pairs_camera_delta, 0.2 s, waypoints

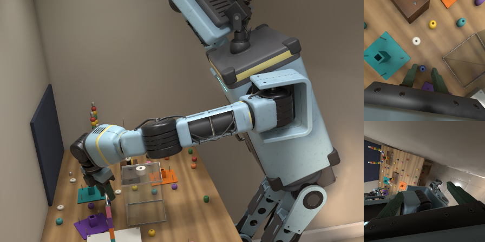R 214 -380 1666, -29 90 33, 73 -2 68, 110. L -254 251 1349, 24 81 53, 74 21 -64, 37. Base. Camera 765, -6 -93 -37

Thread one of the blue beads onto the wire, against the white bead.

R: position x=+1 y=+1 z=+1 rotation rx=+0.1 ry=-0.6 rz=-0.3 | L: position x=+1 y=+14 z=+6 rotation rx=+0.3 ry=+0.1 rz=+0.3 | base forward=+0 left=+0 turn_left=+0.0
